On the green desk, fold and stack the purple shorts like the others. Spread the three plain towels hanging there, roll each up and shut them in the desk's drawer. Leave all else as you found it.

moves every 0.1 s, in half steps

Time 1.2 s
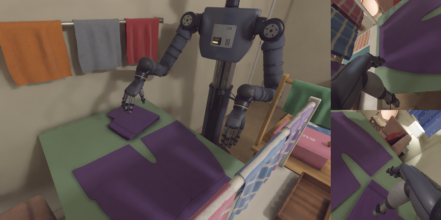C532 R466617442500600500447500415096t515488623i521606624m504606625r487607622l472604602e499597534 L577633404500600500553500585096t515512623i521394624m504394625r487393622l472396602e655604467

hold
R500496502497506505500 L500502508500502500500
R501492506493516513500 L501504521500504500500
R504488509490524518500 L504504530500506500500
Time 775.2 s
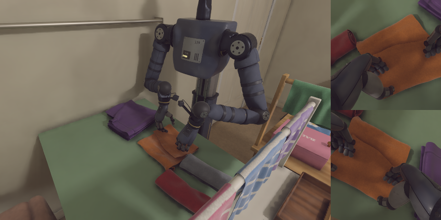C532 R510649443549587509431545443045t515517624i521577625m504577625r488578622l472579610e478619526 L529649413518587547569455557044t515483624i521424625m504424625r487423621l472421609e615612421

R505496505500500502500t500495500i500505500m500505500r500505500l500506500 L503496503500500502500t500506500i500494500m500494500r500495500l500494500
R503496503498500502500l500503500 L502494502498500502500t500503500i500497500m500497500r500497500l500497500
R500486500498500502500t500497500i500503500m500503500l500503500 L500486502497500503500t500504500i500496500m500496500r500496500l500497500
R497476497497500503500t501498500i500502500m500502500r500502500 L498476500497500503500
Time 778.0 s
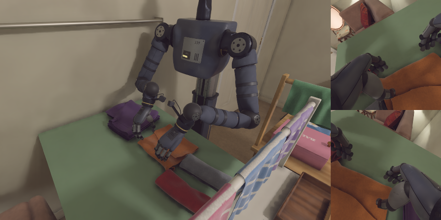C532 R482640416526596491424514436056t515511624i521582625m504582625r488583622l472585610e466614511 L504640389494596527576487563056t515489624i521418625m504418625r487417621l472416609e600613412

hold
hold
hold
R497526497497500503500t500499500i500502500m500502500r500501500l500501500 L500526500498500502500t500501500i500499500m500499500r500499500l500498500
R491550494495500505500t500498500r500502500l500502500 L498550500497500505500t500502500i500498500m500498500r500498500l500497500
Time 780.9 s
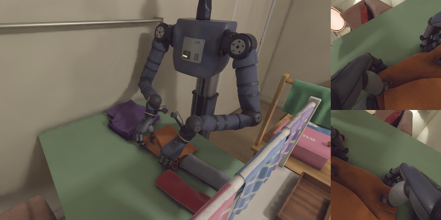C532 R482656416520597485423506436027t515526624i521568625m504569625r488568622l472570609e470616518 L506656391489597523577493564016t516466623i520436624m504433624r487436622l472434610e606615420

R502492502494500509500t501517496i500493498m500498499 L502492500492500508500t500492498i500505499m500504500r500502500l500502500
R502492502494500507500t501515496i500492498m500496499r500498500l500498500 L503492503494500507500t500494498i500504499m500503500r500502500l500502500
R502496500r500498500l500498500 Lt500498499i500502500r500502500
R500498500498500502500t500505499r500498500l500498500 L500500500500500502500t499501500r500502500l500502500
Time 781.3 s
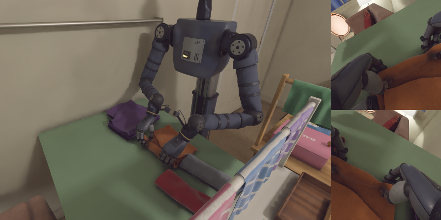C532 R482655417515597482423500436009t516540622i521562624m504566624r488564622l472566609e470616519 L506654391484597518577500564011t516463622i520438624m504436624r487439622l472437610e609615421

Rt500501500i500498500r500497500l500497500 Lt499503501i500500501m500500501
R500500500t500499500i500499500 L500500500t499503501i500499500
Rt500498501i500499500 Lr500501500
Rt500497501r500499500 Lr500502500l500501500
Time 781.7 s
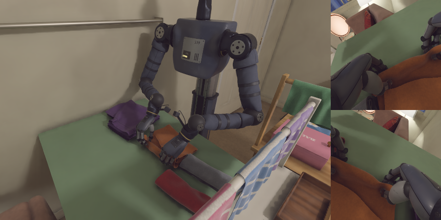C532 R482655417515597481423499436012t516537623i521563625m504565624r488561622l472563609e470616519 L506654391484597519577500564015t515467623i520437625m504436625r487440622l472438610e609615422

Rt500497501i500500501m500500501 Lt500501501
Rt500497501l500499500 Lt500502501i500500501
Rr500499500
Rr500498500l500499500
Rl500499500 Li501501500l500501500
Lt500499500
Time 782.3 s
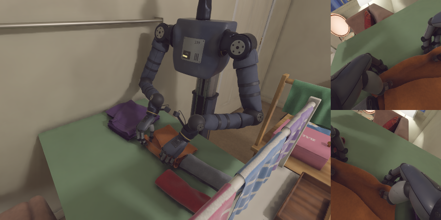C532 R482655417515597481423499436015t516534624i521563626m504565625r488559622l472561609e470616519 L506654391484597519577500564017t515469624i521437626m504436625r487441622l472440610e609615422

hold
R498502498500500498500t499498500i500501499r500501500l500501500 Lm500501500r500501500
R497502497503500497500t499497501i500501500r500504500l500504500
R497502497t499490500i500507500m500505500r500509499l500509500
R498504498503500497500t500495500i500502500m500501500r500506500l501506500 Li500501500l500501500
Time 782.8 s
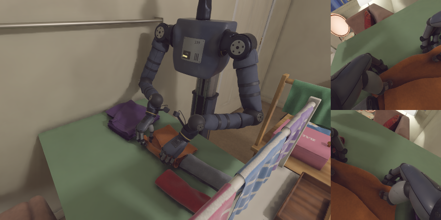C532 R482655416517597482423501436021t515530624i521565626m504566625r488563622l472565609e470616519 L506654391484597519577500564016t515468624i521437626m504437625r487442622l472440610e609615422

R498506500505500495500t500493500i500506500m500505500r500509500l501508500
R498508500508500492500t500498500i500502500m500501500r500503500l500503500
R496508499509500490500t500496500i500504500m500504500r500505500l500505500 Lr500501500
R496506499509500490500t500499500i500499500m501500500r499500500l500501500
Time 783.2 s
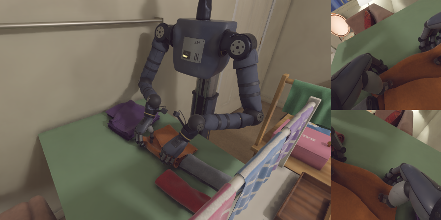C532 R482656416522597487423509436031t515524624i521570625m504570625r488570622l472572609e469616517 L506654391484597519577500564016t515468624i521438626m504437625r487442622l472441610e609615422

R498504500i500499500m500499500
R502500500t500503500i500498500r500497500l500498500
Rt501506499i500498499r500494500l500493500
R503500503t501512498i500494499m500498499
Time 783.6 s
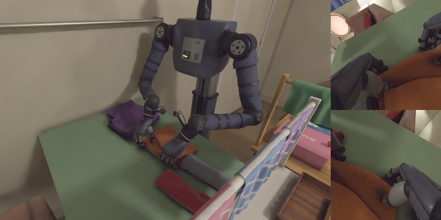C532 R482657416525596489424513436028t515526624i521568625m504569625r487568622l472571609e469616516 L506654391484597519577500564016t515468624i521438626m504437625r487443622l472441610e609615422

R505498503t501517496i500491498m500496499r500496500
R505496505r500498500l500498500
Rt501510497i500494499m500496499r500497500l500497500
Rt501508498i500495499m500496500r500497500l500497500
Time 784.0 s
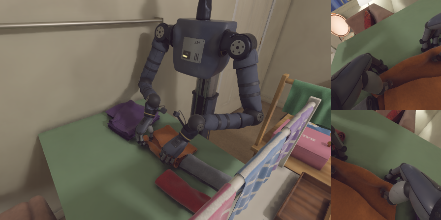C532 R483656417525596489424512436011t516538622i521562624m504565624r487564622l472565609e470616517 L506654391484597519577500564016t515468624i521438626m504437625r487443622l472441610e609615422

Ri500494499r500497500l500497500
Rt500505499i500495499m500497500r500497500l500498500
Rt500503499i500496499r500497500l500498500
Rt500501500i500497500r500497500l500498500
Rt500499500i500498500m500499500l500498500
Rt499499500i500499500
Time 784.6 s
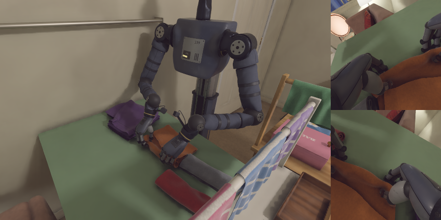C532 R483656417525596489424512436012t516535623i521562625m504563625r487559622l472560609e469616517 L506654391484597519577500564016t515468624i521438626m504437625r487443622l472441610e609615422

Rt499499501r500499499l500499500
Rt499499501
hold
Rr500499500l500499500
Rt500503499i500498500m500499500 Lt500496499i499502499m500501500
R500498500t500509498i499495499m500497500 Lt500490497i499505498m500503499
R500498500498500502500t501515495i499492498m500496499 Lt501485495i499508497m500504498
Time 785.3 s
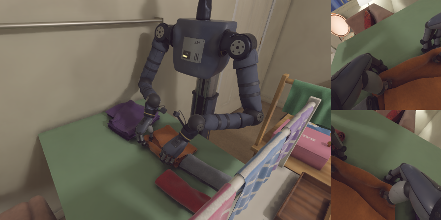C532 R483656417525596489424512436010t515536624i521560625m504561625r487557621l472559609e469616517 L506654391484597519577500564009t515464623i521440625m504439625r487443622l472441610e609615422

Rt501515495i499491498m500495499r500499500l500499500 Lt501486495i500508498m500504499
R500500500500500502500t501514495r500498500 L498498498m500503499
R500498500i500491497l500499500
R500498500500500502500t502515495m500496499r500498500l500498500 L500498500t501488496m500503499r500501500l500501500
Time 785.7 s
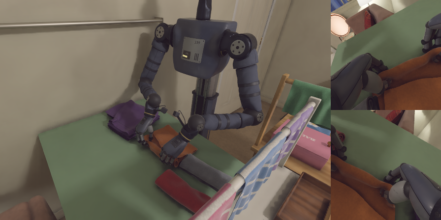C532 R483656417523597488424511436008t515537624i521559625m504560625r487556622l472558609e470616517 L506654391484597519577500564007t515462623i521441625m504440624r487443622l472441610e609615421

R500498500498500502500
R502496502497500503500 L500498500i499507498
R502496502497500503500i499491497m501496498r501498500 L500498500t501488496m500504499
R502494500497500503500 L500494500r500501500l500501500
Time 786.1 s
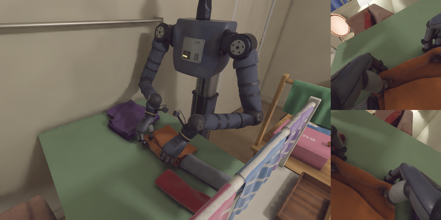C532 R483655417521597486423508436007t516537624i521559625m504559625r487555622l472556609e470616518 L506654391484597519577500564006t515462623i520441625m504440625r487444622l472442610e609615421

R502486500495500505500 L500486500t501487496i500508498
R500476502494500507500e493496505 L500476500498500502500i500508497
R499466504494500507500e489496502 L500466502i500509497m501504498r501502500l500501500
R499458504494500507500e492498500 L500458502498500502500t501486495m501505499
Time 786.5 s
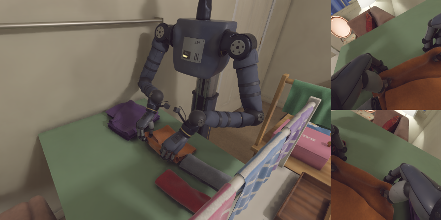C532 R483649417516597482423501436007t516538624i520560625m504560625r488555622l472556609e469616518 L506648391483597517577502564006t515461623i521441625m504440625r487445622l472443610e609614421

R502454502494500507500e494498499 L498452502497500503500
R500450502494500507500 L496450499497500503500
R498448502494500507500 L496448499497500505500t501486495m500505498l500501500
R496446499494500509500 L494446499494500507500
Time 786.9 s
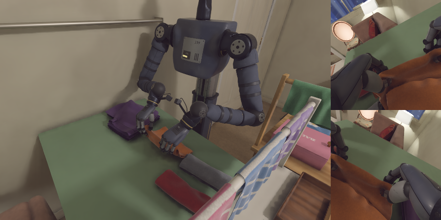C532 R482638417511597477423494436007t516538623i520560625m504560625r488555622l472556609e468615518 L505636391480597515576507564006t516461623i521441625m504441625r488445622l472444610e609614419

R493442496492500508500 L493442496492500508500
R489438493492500508500t501514495 L489436493494500509500i500510497
R487434493494500509500e483488476 L485432493494500509500
R486432491494500509500 L484432490494500509500
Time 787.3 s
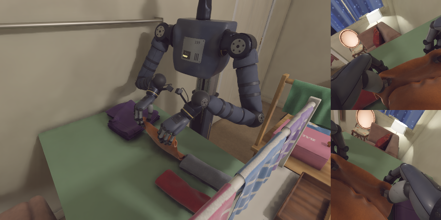C532 R479623416504596472424485437007t516538623i520560625m504560625r488554622l472556609e465614514 L502622389473596509576515564005t516461623i522441625m504441625r488446622l472444609e606613415

R484434490494500507500 L482434490492500508500r500501500
R482434488494500507500 L482436490492502506500t501486495
R482436488492500508500m500495498 L482436490494502507500
R480440487492500508500e480482473 L480440487494500509500
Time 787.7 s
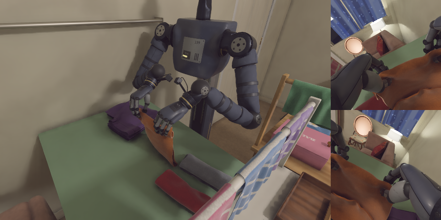C532 R475609413499594467425477438007t516538623i520560626m504560625r488554622l472556609e462611507 L498607386467594504575523562005t516461623i522441626m504441625r488446622l472444609e600611410

R478442487494500509500 L479442485494500509500
R477444484494500509500 L477444483494500509500
R475446482492500508500 L473444482492500508500
R472444479492500508500 L472444479492500508500
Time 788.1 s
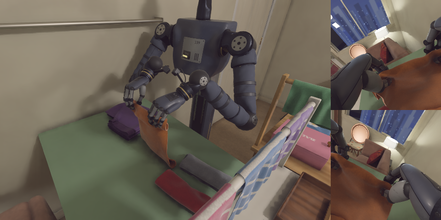C532 R469596409492592462427469439006t516539623i520560626m504560625r488554622l472556609e458607501 L492595382461592499573531561005t516461623i522441626m504441625r488446622l472444609e592609404

R468444476494500509500 L470446477494500509500
R467446474494500509500 L467448474494498509500
R467450474492500508500e477472476 L465448474492498508500
R465452474492500508500 L465450474492500508500
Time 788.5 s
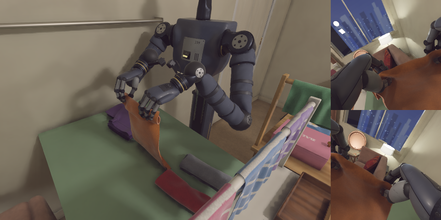C532 R462585403486589457429461441006t516539623i520560626m504560625r488554622l472556609e454601495 L484583376456589494571539559005t516461623i522441626m504441626r488446622l472444609e582605399

R463454473492500508500 L465454474494500509500
R465460474492500506500 L467460474494500509500
R467464474494500507500 L467464474492500508500r500501499
R467468474494500509500 L467468474492500508500m500506498
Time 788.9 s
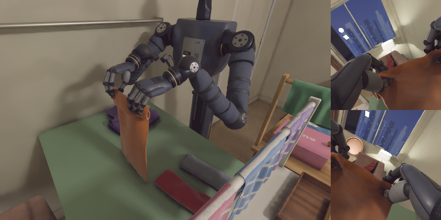C532 R454576397482586453432455443006t516539623i520560626m504560625r488554622l472556609e450596491 L476574370450586490568546557005t516460623i522441626m504441626r488446622l472444609e575601395

R467472476494500507500 L469472474
R467474476 L468476476497500503500
R469476474497500503500 L467476476497500503500l500501500
R469478474e486478489 L467476474497500503500t500486495
